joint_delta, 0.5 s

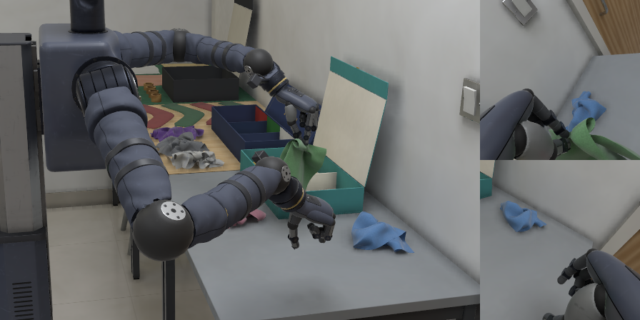R joints 14 64 -30 124 43 -52 49, 473 -241 926, 6 26 -96, 99 9 8, 29, tips 15 16 125, 15 77 126, 6 43 74, -10 40 66, -21 39 59. L joints 86 45 -89 109 60 -52 40, 571 88 1043, 12 -7 -99, -82 55 -14, 0, tips 13 -37 125, 18 -50 125, 6 -45 63, -10 -43 56, -22 -42 51. Torso joints 741. Base. Camera -38 -1567 1556, 25 92 -31, 97 -25 2

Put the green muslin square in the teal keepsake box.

R501501500501501499500499t500500500i500499500m500500500l499500500 L498507502518389420683500t504482494i502516493m500501501r500500500l501501501 B500500500
